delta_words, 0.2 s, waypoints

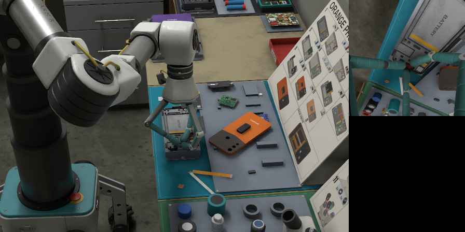R 14 953 1059, 2 97 -23, 100 0 9, 12, tips 0 -9 166, 14 5 167, -12 5 167. Base. Camera 958, 0 62 78, 100 0 0

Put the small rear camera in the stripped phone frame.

R up 22 tipaway 0 open 1t500498501i497500500m500500500 B500501500
